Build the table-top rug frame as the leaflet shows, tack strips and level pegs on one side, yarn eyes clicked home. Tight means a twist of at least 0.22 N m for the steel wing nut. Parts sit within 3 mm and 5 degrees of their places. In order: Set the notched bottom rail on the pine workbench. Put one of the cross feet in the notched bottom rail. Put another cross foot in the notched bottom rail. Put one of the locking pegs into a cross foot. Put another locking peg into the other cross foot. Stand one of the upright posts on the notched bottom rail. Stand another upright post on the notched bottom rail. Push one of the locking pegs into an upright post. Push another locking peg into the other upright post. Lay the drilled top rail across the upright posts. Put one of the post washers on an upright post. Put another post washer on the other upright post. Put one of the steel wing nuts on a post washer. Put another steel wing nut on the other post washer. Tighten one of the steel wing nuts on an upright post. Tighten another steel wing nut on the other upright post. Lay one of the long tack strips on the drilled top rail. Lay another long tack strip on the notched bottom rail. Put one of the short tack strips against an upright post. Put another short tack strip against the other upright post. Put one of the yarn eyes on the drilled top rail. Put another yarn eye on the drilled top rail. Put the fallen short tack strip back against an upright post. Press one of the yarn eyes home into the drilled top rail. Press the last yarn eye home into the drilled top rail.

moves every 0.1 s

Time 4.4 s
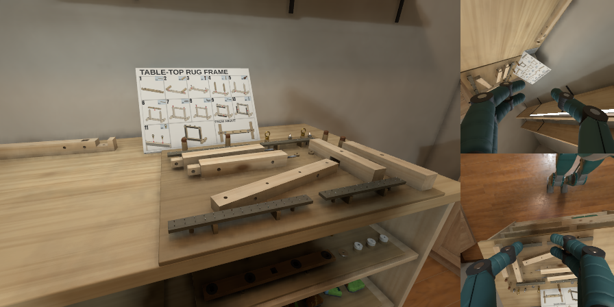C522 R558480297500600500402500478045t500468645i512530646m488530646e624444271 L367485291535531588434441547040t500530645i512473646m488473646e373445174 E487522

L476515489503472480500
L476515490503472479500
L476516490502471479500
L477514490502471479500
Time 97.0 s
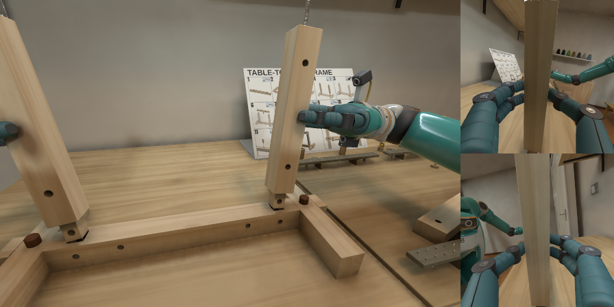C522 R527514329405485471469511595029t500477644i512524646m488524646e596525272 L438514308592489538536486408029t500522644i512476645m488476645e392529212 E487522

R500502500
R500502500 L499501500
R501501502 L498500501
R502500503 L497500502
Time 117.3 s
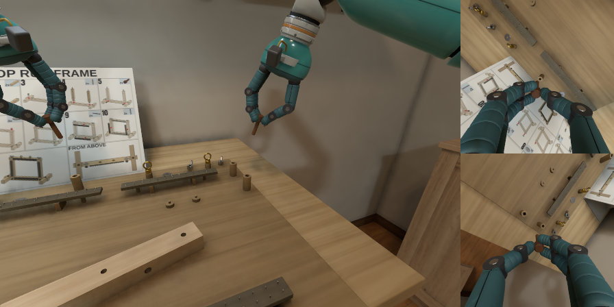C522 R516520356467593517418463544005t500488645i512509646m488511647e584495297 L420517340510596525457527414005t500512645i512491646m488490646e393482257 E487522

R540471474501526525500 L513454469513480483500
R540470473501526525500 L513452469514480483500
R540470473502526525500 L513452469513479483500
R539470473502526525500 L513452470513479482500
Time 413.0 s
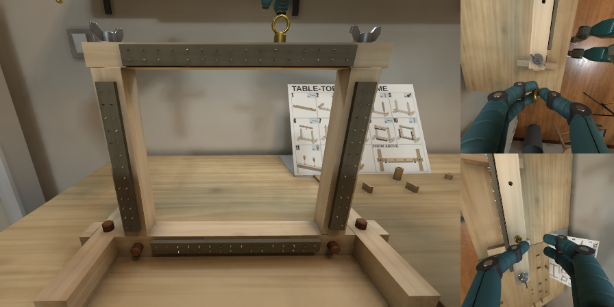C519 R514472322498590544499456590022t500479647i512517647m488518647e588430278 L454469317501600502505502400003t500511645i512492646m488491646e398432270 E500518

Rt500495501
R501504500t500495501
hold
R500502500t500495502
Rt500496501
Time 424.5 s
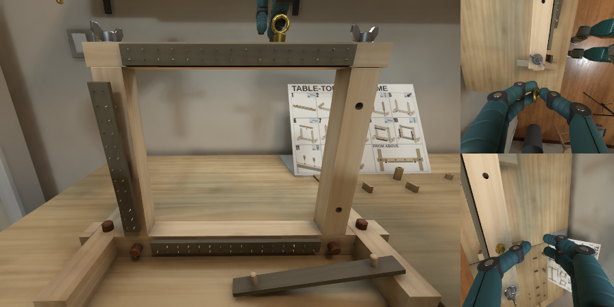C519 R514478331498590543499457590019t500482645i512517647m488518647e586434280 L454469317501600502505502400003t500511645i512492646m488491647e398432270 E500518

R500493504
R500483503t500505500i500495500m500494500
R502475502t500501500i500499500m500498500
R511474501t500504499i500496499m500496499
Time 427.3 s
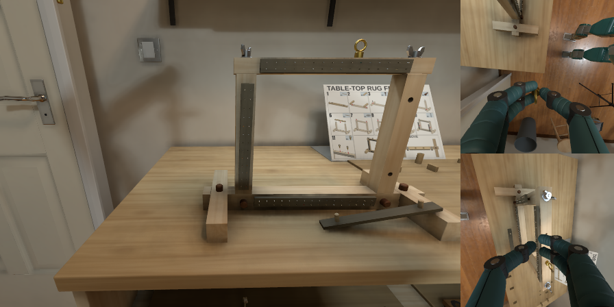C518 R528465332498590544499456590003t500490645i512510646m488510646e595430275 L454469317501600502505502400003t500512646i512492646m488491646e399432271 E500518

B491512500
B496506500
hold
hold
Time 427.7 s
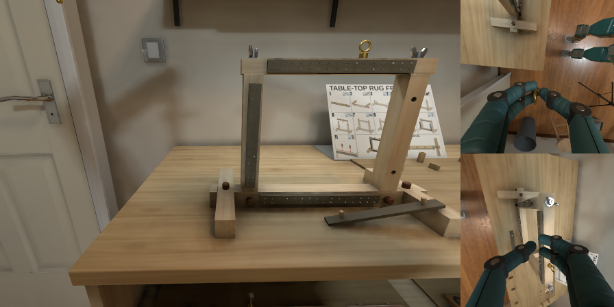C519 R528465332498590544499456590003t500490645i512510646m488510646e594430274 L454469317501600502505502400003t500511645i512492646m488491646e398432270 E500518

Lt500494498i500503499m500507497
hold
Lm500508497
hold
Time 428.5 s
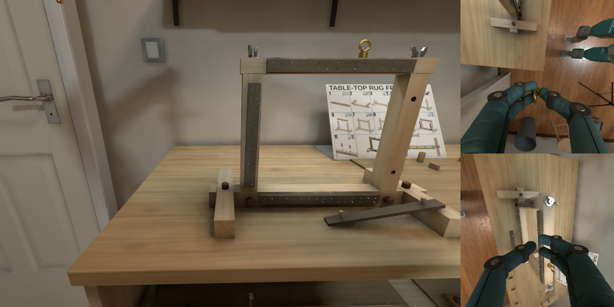C519 R528465332498590544499456590003t500490645i512510646m488510646e595430274 L454469317501600502505502400002t500511645i512492646m488491647e398432270 E500518

R496504497497502504500
R489510492493506511500
R482517488489511518500
R476522484486514523500
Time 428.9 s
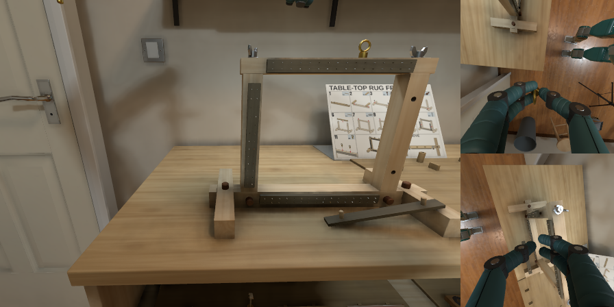C519 R522470328484593533517470594003t500490645i512510646m488510646e595433275 L454469317501600502505502400002t500511645i512492646m488491647e398432270 E500518

R474523483485515526500
R473521483484515527500 Lm500508497
R473519485484515527500e514521500
R473516487484516527500
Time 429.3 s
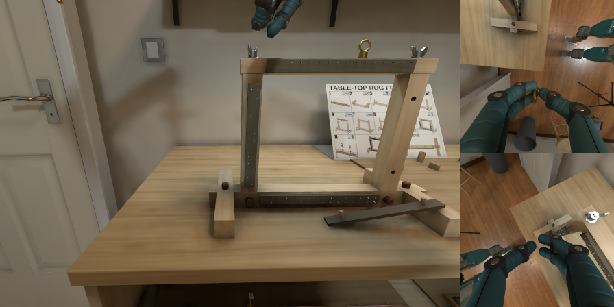C519 R509479320454587518545505589003t500490645i512510646m488510646e601442277 L454469317501600502505502400002t500511645i512492646m488491647e398432270 E500518

R474513488484516527500
R474511490483515527500
R476509493483515527500
R478507495484515527500
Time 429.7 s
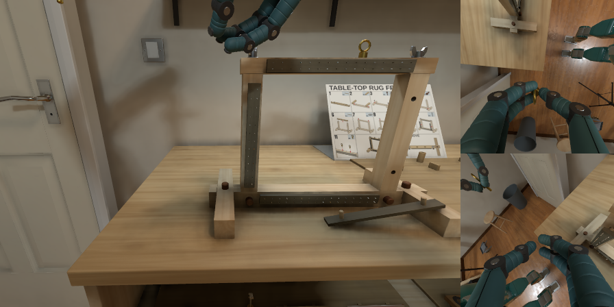C519 R498483316426566513554546571003t500490645i512510646m488510646e606453276 L454469317501600502505502400002t500511645i512492646m488491647e398432270 E500518

R480506496484516527500
R481504498484516527500e511521495
R484502501484516527500e509518495
R487502503484516527500e506514496
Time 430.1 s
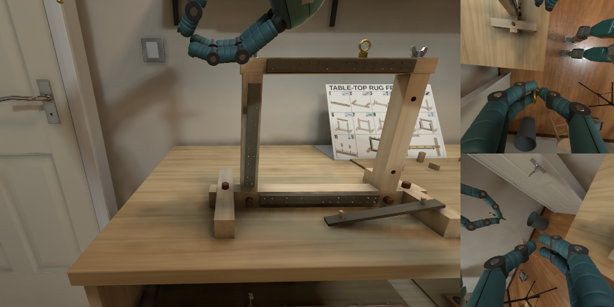C519 R490483316409537520542580542003t500490645i512510646m488510646e611463274 L454469317501600502505502400002t500511645i512492646m488491647e398432270 E500518

R490502504487513523500e503503498
R493501502491509516500e499488500
R496500501493506512500e494468501
R498499501494505511500e490462501
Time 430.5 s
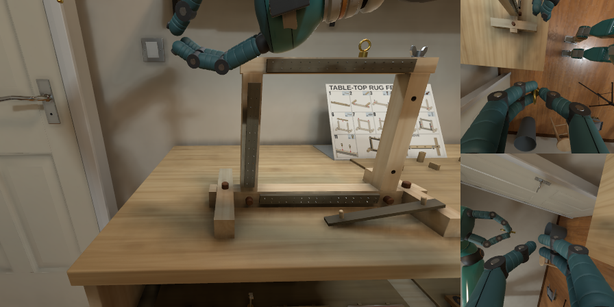C519 R487483318406518528526593525003t500490645i512510646m488510646e610457274 L454469317501600502505502400002t500511645i512492646m488491647e398432270 E500518

R500500504494506510500
R499501504493507512500
R499503506489511518500e491505508
R500504509485514524500e491516510
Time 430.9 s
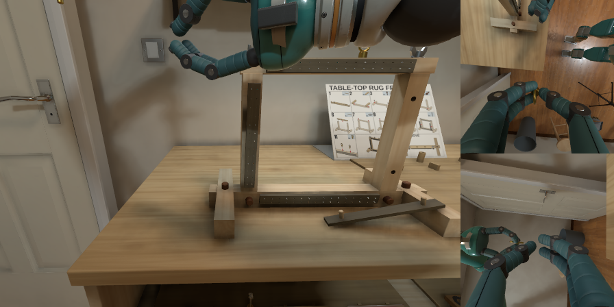C519 R487484320408501540506599509003t500490645i512510646m488510646e607453276 L454469317501600502505502400002t500511645i512492646m488491647e398432270 E500518

R502507510484516526500
R505508510484516527500
R508511511483516527500
R510513511483516527500e489542507
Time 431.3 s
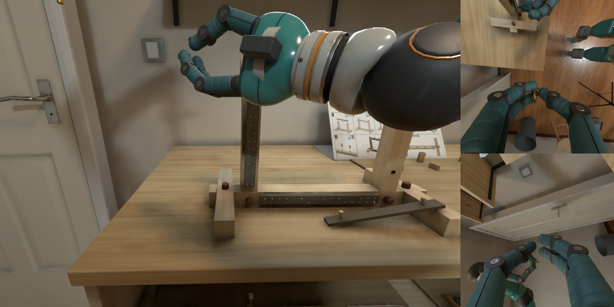C519 R490488326424481563466593487003t500490645i512510646m488510646e603468280 L454469317501600502505502400002t500511645i512492646m488491647e398432270 E500518

R511515510484516527500e487542506
R512518509484516526500
R514522508484516526500e488557495
R515524507484516527500e489569485
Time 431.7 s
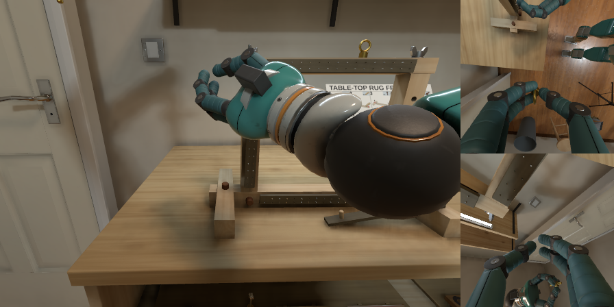C519 R496496330451474584429567479003t500490645i512510646m488510646e598489280 L454469317501600502505502400002t500511645i512492646m488491647e398432270 E500518

R516527506484516527500e486575476
R516530504484516526500e482575468
R516533502484516526500e477573461
R515535501484516527500e471568455
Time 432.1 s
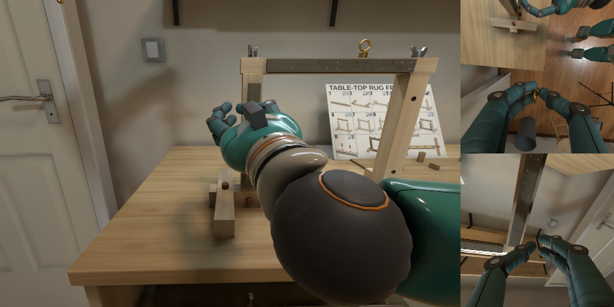C519 R504510332482484597405529488003t500490645i512510646m488510646e590520267 L454469317501600502505502400002t500511645i512492646m488491647e398432270 E500518

R515537501484516526500e465560450
R513533503485514523500e464547453
R509523507490509515500e472529467
R504512511496504507500e482515483
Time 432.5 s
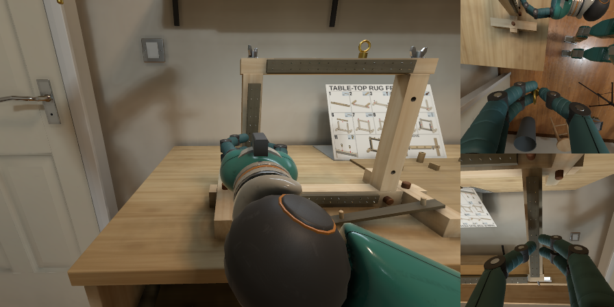C519 R510522334501500600400501501003t500490645i512510646m488510646e576541249 L454469317501600502505502400002t500511645i512492646m488491647e398432270 E500518

R502503511499502503500e489506493
R501501508e493503497
Re497501499
hold
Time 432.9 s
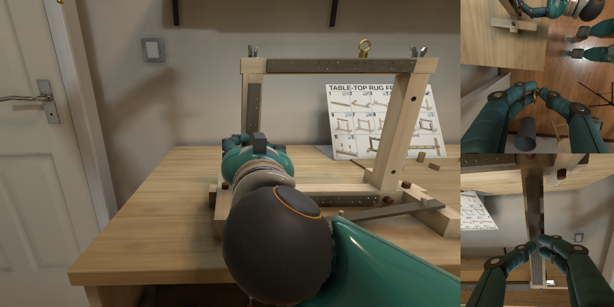C519 R510523338503501600400498503003t500490645i512510646m488510646e573543247 L454469317501600502505502400002t500511645i512492646m488491647e398432270 E500518

hold
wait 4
R499499500
hold
hold
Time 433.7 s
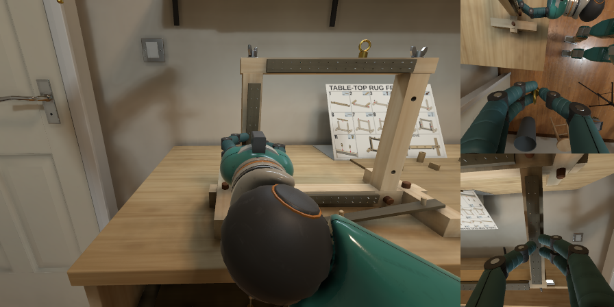C519 R510523337503501600400498503003t500490645i512510646m488510646e573543247 L454469317501600502505502400002t500511645i512492646m488491647e398432270 E500518

R503500507e497502497
R504500512e494504494
R503501509e493504493
Re494504493 Lt500493497m500509496
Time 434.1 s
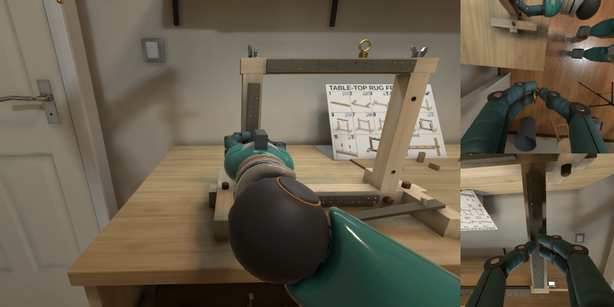C519 R511523341503501600400498503003t500490645i512510646m488510646e571544245 L454469317501600502505502400002t500511645i512492646m488491647e398432270 E500518

R500500501e494504493
Re494504494
Lm500506497
hold
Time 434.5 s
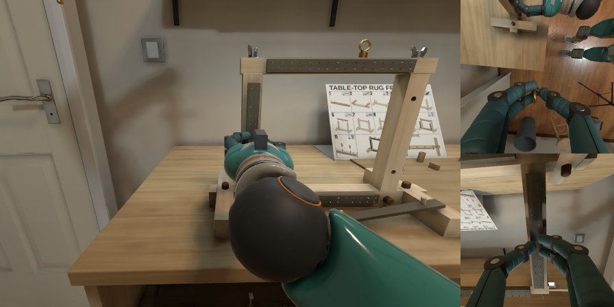C519 R511523341503501600400498503003t500490645i512510646m488510646e568545243 L454469317501600502505502400002t500511645i512492646m488491647e398432270 E500518

hold
R500500501
R500500501
hold
hold
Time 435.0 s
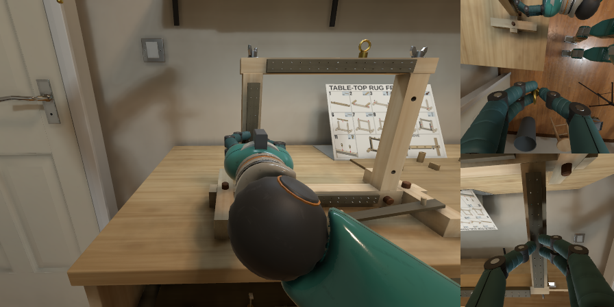C519 R511523341503501600400498503003t500490645i512510646m488510646e568545243 L454469317501600502505502400002t500511645i512492646m488491646e398432270 E500518

R500500501
hold
hold
hold
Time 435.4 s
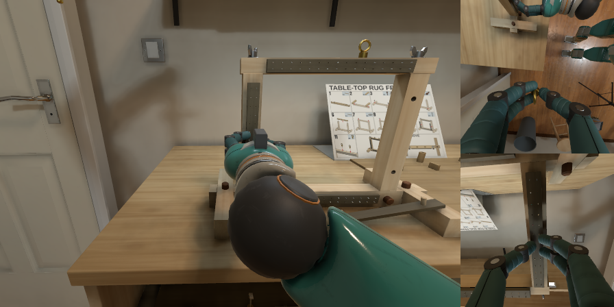C519 R511523342503501600400498503003t500490645i512510646m488510646e568545243 L454469317501600502505502400002t500511645i512492646m488491646e398432270 E500518

hold
R500500501
R500500503
R500500504
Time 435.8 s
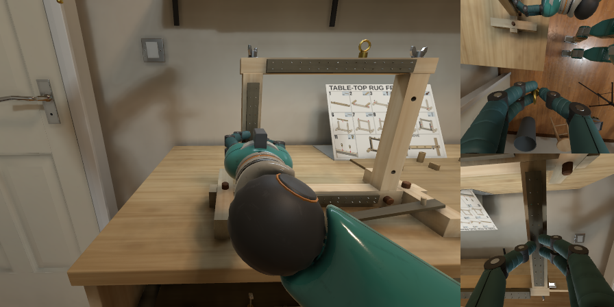C519 R511523343503501600400498503003t500490645i512510646m488510646e568545243 L454469317501600502505502400002t500511645i512492646m488491646e398432270 E500518

R500500503
R500500503
hold
Rt500499500
hold
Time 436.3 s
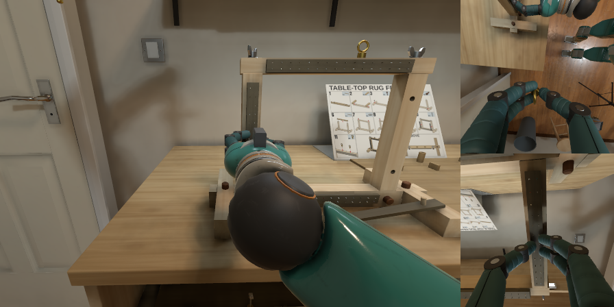C519 R511523343503501600400498503004t500489645i512509646m488510646e568545244 L454469317501600502505502400002t500511645i512492646m488491646e398432270 E500518

Rt500499501i500500501
R500500500
R500500499
R500500498
R500500497t500501500
R500500496
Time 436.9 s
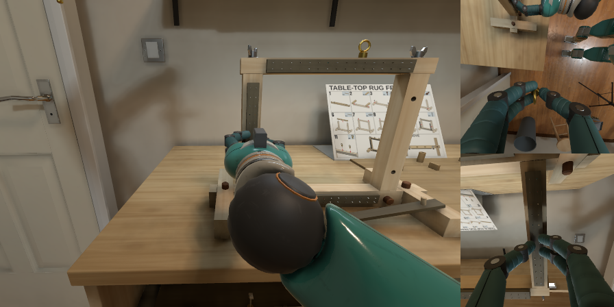C519 R511523342503501600400498503004t500489646i512510647m488510646e568545243 L454469317501600502505502400002t500511645i512492646m488491646e398432270 E500518

R499500494
Ri500500499
hold
hold
hold
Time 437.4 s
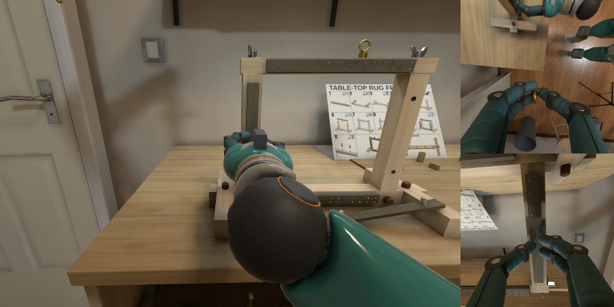C519 R511523341503501600400498503003t500490646i512509646m488510646e568546242 L454469317501600502505502400002t500511645i512492646m488491646e398432270 E500518

R500500491
R499497483501499499500
R495486478505496494500
R491472479510493488500e517497502
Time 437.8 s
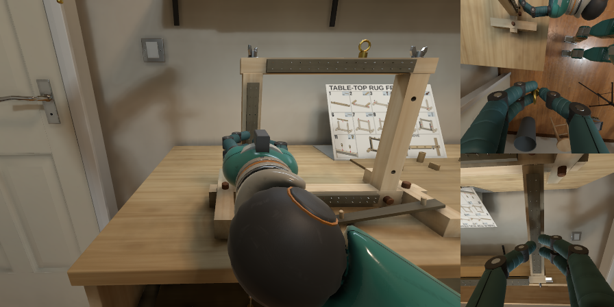C519 R510520335500497600400502500003t500490646i512510646m488510646e570547239 L454469317501600502505502400002t500511645i512492646m488491646e398432270 E500518

R486458485515490483500e523489516
R483449492519487479500e528481527
R482448492522486477500e530476531
R481451490522486476500e531472531
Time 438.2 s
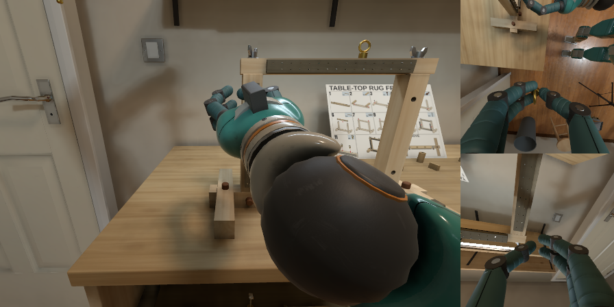C519 R503499329479474594406533488003t500490646i512510646m488510646e581540249 L454469317501600502505502400002t500511645i512492646m488491646e398432270 E500518

R480456486522486476500e531469530
R480460482523487476500e530465528
R481469479523487476500e529463525
R482473478523488476500
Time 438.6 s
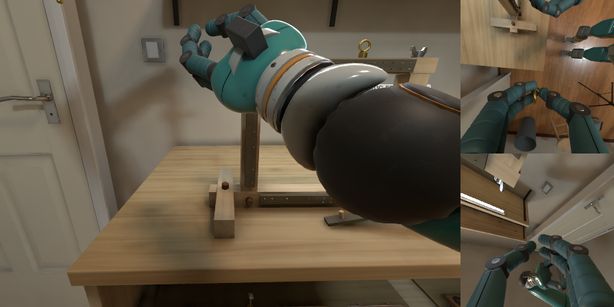C519 R493481321449458575428568489003t500490646i512510646m488510646e594525261 L454469317501600502505502400002t500511645i512492646m488491646e398432270 E500518

R483480476522488475500
R485485474523488475500
R488491474523488475500
R490497474523489475500
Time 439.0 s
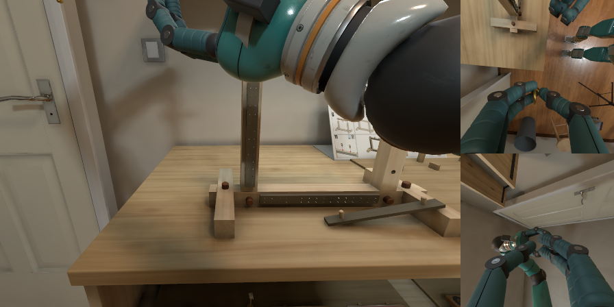C519 R486475311425460552455589504003t500490646i512510646m488510646e605507268 L454469317501600502505502400002t500511645i512492646m488491646e398432270 E500518

R493502474523488476500
R496508475522488476500
R500514476522488475500
R504517478522488475500
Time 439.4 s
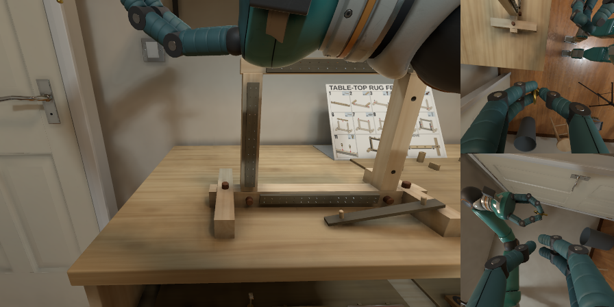C519 R483478298405481523490593535003t500490646i512510646m488510646e613491269 L454469317501600502505502400002t500511645i512492646m488491646e398432270 E500518

R510521481522488475500
R514524484522487474500
R520529487521487474500
R525531489520487474500
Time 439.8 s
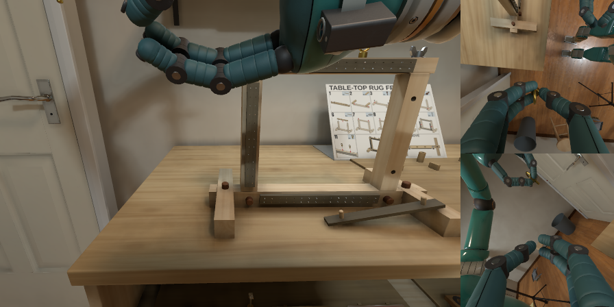C519 R489489290401515504514575565003t500490646i512510646m488510646e618488265 L454469317501600502505502400002t500511645i512492646m488491646e398432270 E500518

R531532491519487474500
R536532494519486473500
R542532498517486472500
R547530502516486472500
